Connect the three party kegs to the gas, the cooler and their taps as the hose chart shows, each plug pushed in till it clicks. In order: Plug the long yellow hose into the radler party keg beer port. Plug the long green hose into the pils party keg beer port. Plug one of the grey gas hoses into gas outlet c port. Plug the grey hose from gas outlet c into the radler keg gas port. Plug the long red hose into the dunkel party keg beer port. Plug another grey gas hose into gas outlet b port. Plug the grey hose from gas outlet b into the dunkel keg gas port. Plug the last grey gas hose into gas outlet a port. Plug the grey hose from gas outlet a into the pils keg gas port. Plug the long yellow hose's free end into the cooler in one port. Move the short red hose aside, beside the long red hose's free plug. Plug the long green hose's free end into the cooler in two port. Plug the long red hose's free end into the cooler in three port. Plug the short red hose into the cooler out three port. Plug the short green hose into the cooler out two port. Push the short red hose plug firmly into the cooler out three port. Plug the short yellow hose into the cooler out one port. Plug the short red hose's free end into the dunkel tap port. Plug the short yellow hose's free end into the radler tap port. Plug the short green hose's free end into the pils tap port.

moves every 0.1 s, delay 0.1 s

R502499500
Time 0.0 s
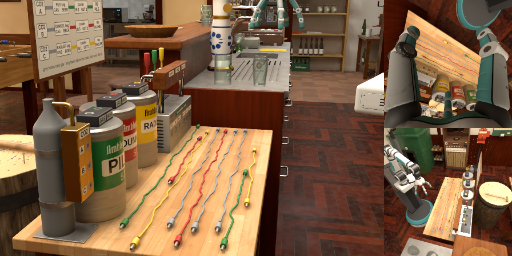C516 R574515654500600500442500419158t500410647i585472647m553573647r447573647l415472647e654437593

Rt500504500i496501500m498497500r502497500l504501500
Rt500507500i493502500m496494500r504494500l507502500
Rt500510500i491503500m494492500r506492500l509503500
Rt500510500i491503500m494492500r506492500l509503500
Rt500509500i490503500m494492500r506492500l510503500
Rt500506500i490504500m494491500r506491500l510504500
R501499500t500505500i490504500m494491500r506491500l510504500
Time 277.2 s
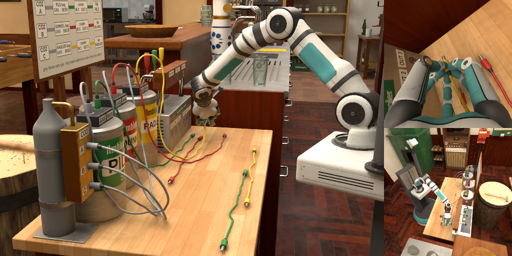C516 R518616711511569571490572432011t500486643i512496643m509510642r492510643l488496643e576512616

R505484488495483501500
R504485487495482501500
R503488486496481501500
R503490484496481502500
R502491483497481502500
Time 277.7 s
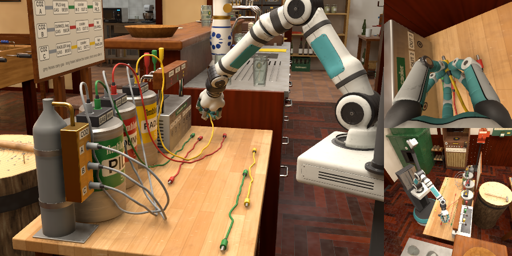C516 R519608705488575565513566426011t500486643i512496643m509510642r492510643l488496643e589500610

R501493481498481502500
R500496480499481503500
R499498479500481503500
R499500478501481503500
R499502478502482504500
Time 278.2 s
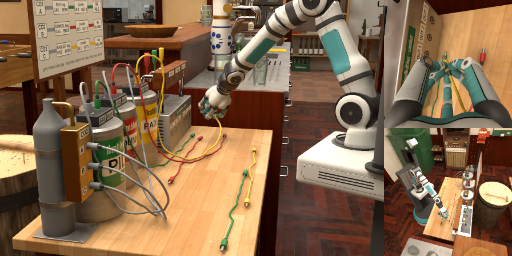C516 R518606694463575554536566433011t500486643i512496643m509510642r492510643l488496643e598494605

R498503477502482504500r510491492l512505492
R495505474502481504500
R494507473502481504500
R493508473503482504500t500505497i488506491r509490492
R492508472503482504500
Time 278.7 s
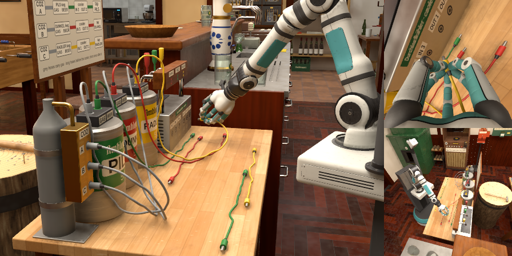C516 R515607681441570541551571452011t500486643i513496643m509510642r492510643l488496643e602492603

R490509469504482505500
R489510469505482505500
R489511470506484505500
R488510473505486505500
R486509477504488504500
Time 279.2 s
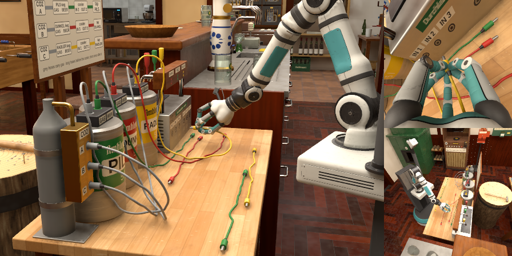C516 R508612664425562525557579476011t500486643i512496643m509510642r492510643l488496643e600494604

R485507483504491504500
R485503492502495503500
R485500500
R488499503l512505492
R492499502500500500500
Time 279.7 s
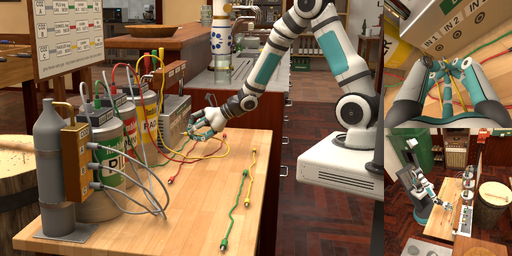C516 R499616657419556518555583488011t500486643i512496643m509510642r492510643l488496643e594497607

R496498501
R498499500
hold
hold
Rl512506492
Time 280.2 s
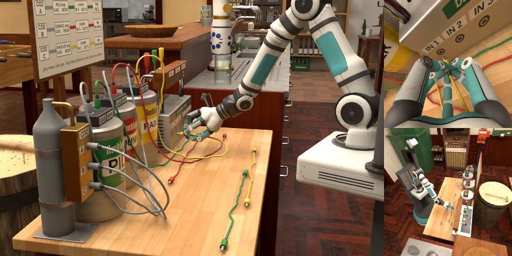C516 R497616658419557517555582488011t500486643i512496643m509510642r492510643l488496643e592498608

hold
R500499500i488507492
R496498501
R492498501l512505492
R493499501m491491493
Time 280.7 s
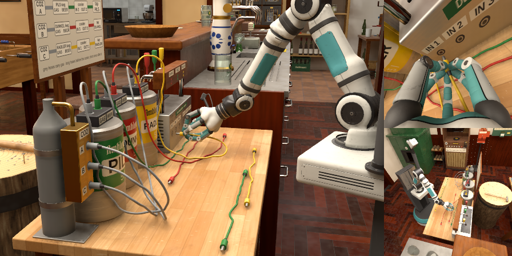C516 R496615658419556517555583488011t500486643i513496643m509510642r492510643l488497643e592498608

R496499501i488507491
R497498501r510490492
R497499501
R498499501
R498499501t500504498
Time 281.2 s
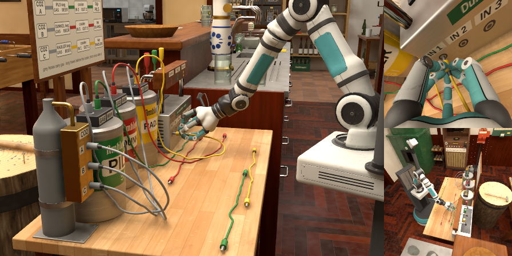C516 R492615658419557517555583489011t500486643i513497643m509510643r492510643l488497643e590499608

hold
hold
hold
R497499501t500510494i480509485m486484487r514483485l519508486
R493499502500501501500t500512493i479509483m485483485r515482483l521508484
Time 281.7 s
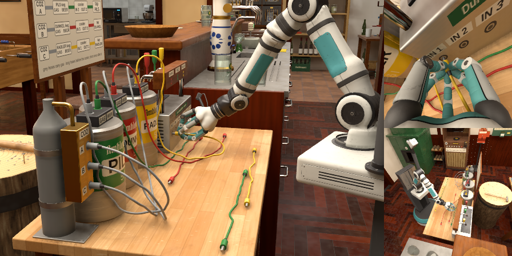C516 R492615658419557517555582488011t500486643i513497643m509510643r492510643l488497643e590499608

R489499502501500502500t500515491i477507484m485481484r514481484l522506484
R487500503501500503500
R488499503t500514491
R487499503i477506483r515480483
R488499503500500499500t500514491m485481483l522506484
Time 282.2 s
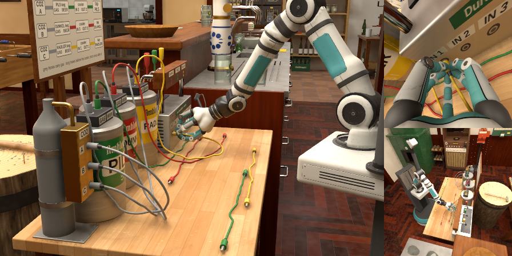C516 R489616659418555518553584489009t500488642i512497643m509510643r492510643l488497642e588500609

R490497503499500497500
R490497502499500496500
R491497502499500496500
R494498502500500499500
R498499501501500503500
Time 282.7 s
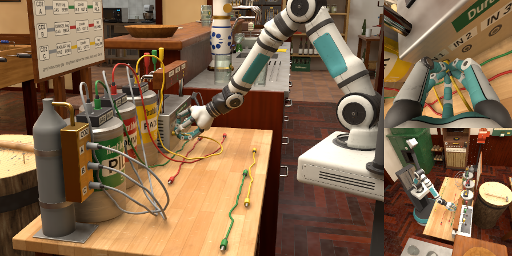C516 R488615659422560517559580487010t500489642i512498643m508511643r492511643l488498642e588500608

R502499500501500504500
R504499500501500503500
R504499500
hold
hold
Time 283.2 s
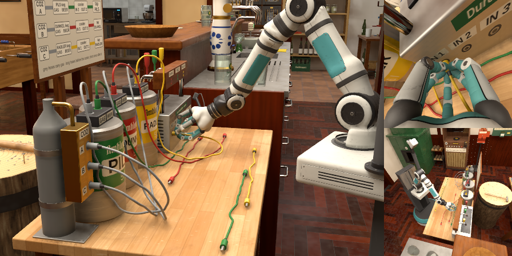C516 R489615659420557518555582488009t500488643i512497643m508510643r492510643l488497643e588500608

R502499500t500512492i480506486m487483486r514483485l520506486
R501499500t500502498i493502495m494494495r506494495l507502495
Rt500490503i508497502m504507502r496507502l492497502
Rt500486504i514495504m507512504r492512504l486495504
R502499500t500485504i515495504m508513504r492513504l485495504
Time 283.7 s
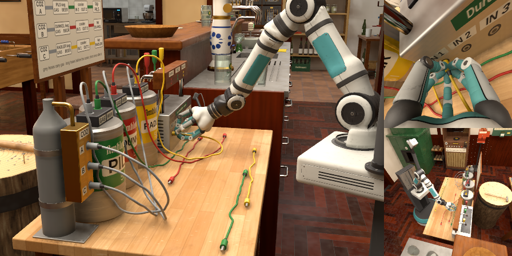C516 R489616659420557518555582488012t500485643i513496643m509511643r491511643l487496643e589500608

R502499500t500493501i509497502r494509502l491497502
Rm502503501r498503501
hold
Rr501499500l501500500
Ri499500500
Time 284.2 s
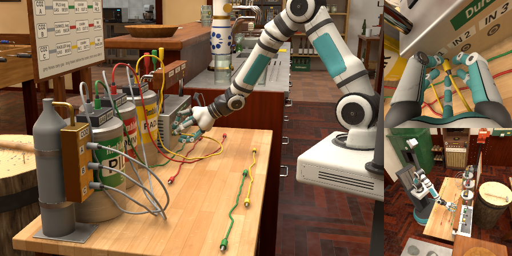C516 R489615659420557518555582488039t500473646i526491646m516522647r484523647l474492646e589500608

hold
hold
R506496499t500496501i504499500m502503500r497503500l496499500
R512492498t500495501i505499500m503504500r497504500l495498500
R519486496
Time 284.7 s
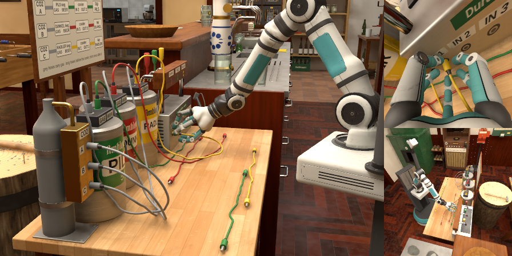C516 R490615659420557518556582488039t500472646i526491646m516522647r484522647l474492646e589499608

R524482495i503499500l497499500
R529479494
R531478494
R529482498498505500500
R525487504496511500500
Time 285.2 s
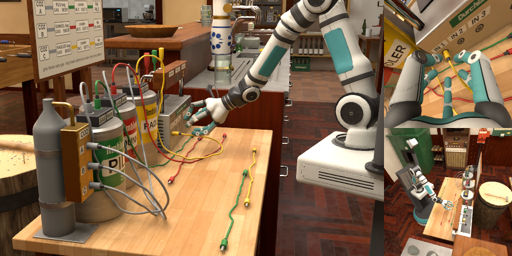C516 R503606656420557518555582488048t500468647i531490646m519526647r481526647l469490646e602492601

R519493508495515499500
R514495512495517498500
R511497514494517498500
R509497515493517497500
R508496516492517496500
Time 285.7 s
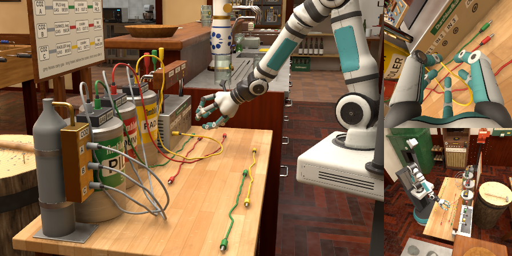C516 R513602661428560534551579466048t500468647i531490646m519526647r481526647l469490646e609489594

R508495517492517496500
R507495518493516495500
R506496517493516495500
R504497515494515496500
R503497513494514496500
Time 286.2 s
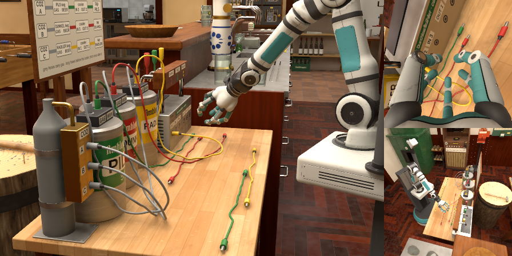C516 R517601670445571544542569441048t500468647i531490646m519526647r481526647l469490646e609488593

R503497513494514496500
R502499513494515495500
R501501513494516495500
R499502513493516495500
R497503513492516496500
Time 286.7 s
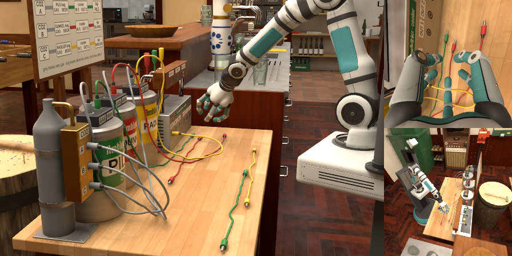C516 R518601678464580548528558424048t500468647i531490646m519526647r481526647l469490646e604490596

R496504512491516496500
R495504512491516496500
R494505512490515496500
R493506512489514496500
R492507512489514497500
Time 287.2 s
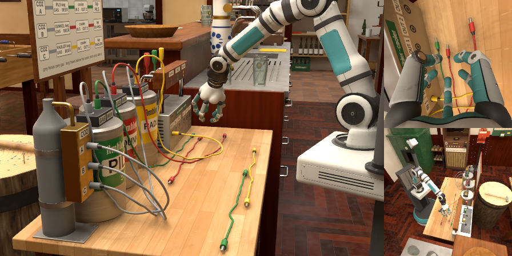C516 R516604684484590541507542410048t500468647i531490646m519526647r481526647l469490646e594495604

R491508512489514497500
R491508511489514497500
R492509510489514497500
R492510509489513498500
R493512508491510499500
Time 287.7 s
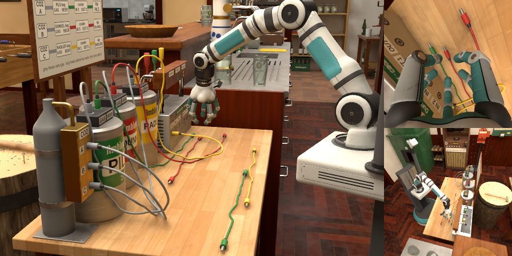C516 R511609690499597523484522404048t500468647i531490646m519526647r481526647l469490646e583506615

R494512507493508499500
R496512505495506499500
R499514504
R501514502
R502510501
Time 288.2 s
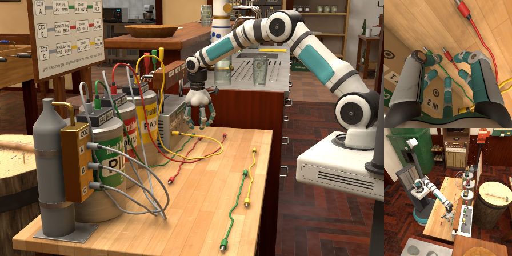C516 R508616693504599511471511405048t500468647i531490646m519526647r481526647l469490646e577516623

R502506501
hold
R501500500
hold
hold
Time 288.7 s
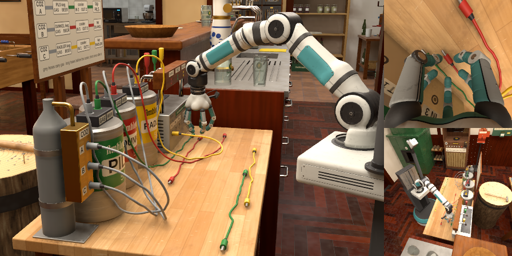C516 R508620693503599511471511405048t500468647i531490646m519526647r481526647l469490646e576517623

hold
hold
R500500500
hold
hold
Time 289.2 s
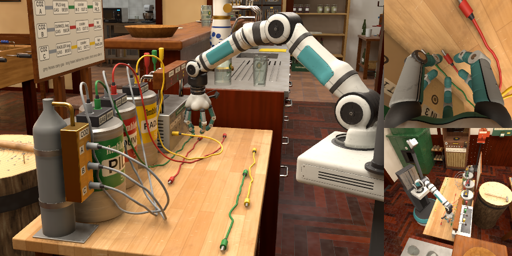C516 R508620693503599511471512405048t500468647i531490646m519526647r481526647l469490646e576517623

hold
R502508498500502500500
R503517498500503500500
R503519499500502500500
R502515499
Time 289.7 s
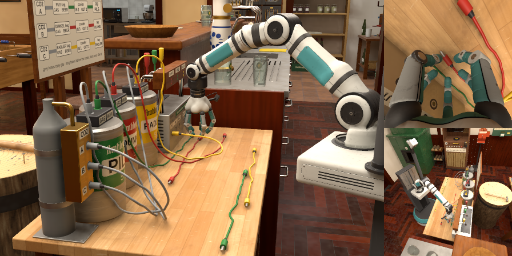C516 R508624693504599511469512406048t500468647i531490646m519526647r481526647l469490646e575518624

R501510499
R501507500
R501504500
R501502500t500503499i499501500m498498499r502498499l501501500
Rt500506500i495502500m496495500r504495500l505502500
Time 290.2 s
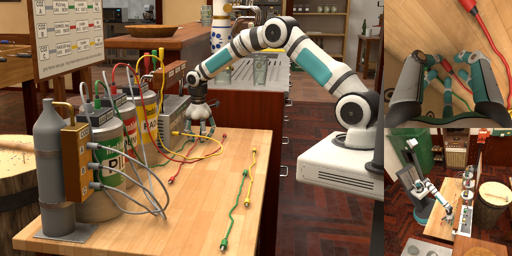C516 R509629693504599511469512406048t500468647i531490646m519526647r481526647l469490646e574520625

Rt500509500i492503500m494493500l508503500
R500502499t500506500i490503500m497496500r503496500l510503500
R500503498500500500500t500507499i495501500m497495500r503495500l505501500
Rt500503499i499500499m499498499r501498499l501500499
R501504498501500499500t500507497i496501497m496494497r504495497l504501497
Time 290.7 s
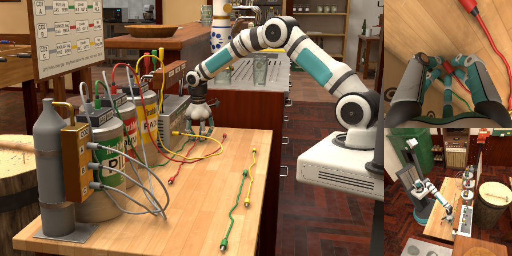C516 R509629693504599512469513406035t500473647i522493647m514520647r485520647l478493647e574520625

R501504498501500499500t500508497i495502497m496495497r504495497l505502497
R501503498501500500500
R501503498
Ri499500500
hold
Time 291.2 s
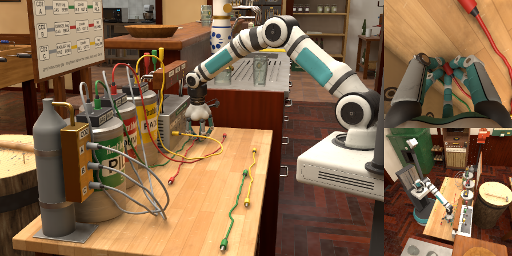C516 R509630693505599516469516406026t500476646i518494644m512516645r489516645l482494644e574519624

Rm498497499
R501503498500500499500t500504498m499498499
R501502497506500497500t500504499i501500501r500499500l499499501
R500501496512500496500t500503499i502499501m500499500r500501500l498499501
R500500495516500495500
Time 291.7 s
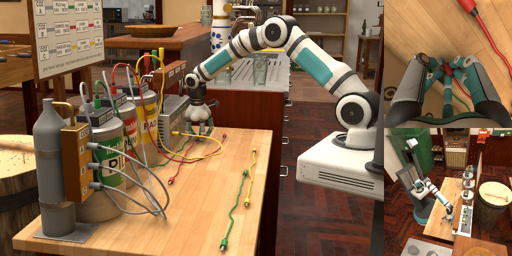C516 R509630693507598520469521407026t500476646i518494644m512516645r489515645l483494644e573519623

R500499496517500494500i502499501m500501501r500501501l498500501
R500499496517500494500l498500501
R500499496517500495500t500502500r499501501
R500500497517500495500
R500500497517500494500i501500500
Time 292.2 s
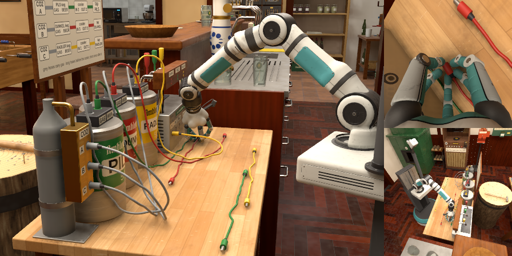C516 R508629691516586548472550418026t500476646i520493645m511516645r488516645l480494645e569517615

R500501497517500494500t500501499
R500501497516500495500m501502501
R501501499511500497500t500502499m501501500
R501501500m501501501
hold
